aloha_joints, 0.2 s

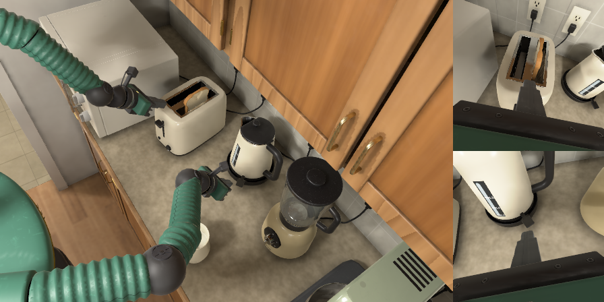R joints 29 95 65 79 46 -43 74, 717 -107 1050, 64 6 -77, 8 -100 -1, 0. L joints 29 52 38 109 39 -33 125, 672 206 1191, 74 7 -66, 9 -100 0, 0. Torso joints 929. Camera 262 -539 2091, 42 42 -81, 78 -63 8
[0.507, 0.910, 0.661, 1.899, 0.673, -0.578, 2.175, 0.00, 0.507, 1.659, 1.131, 1.384, 0.806, -0.748, 1.288, 0.00, 0.929]

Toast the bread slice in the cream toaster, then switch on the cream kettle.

[0.570, 0.961, 0.702, 2.000, 0.523, -0.694, 2.270, 0.00, 0.505, 1.660, 1.131, 1.378, 0.810, -0.746, 1.285, 0.01, 0.929]
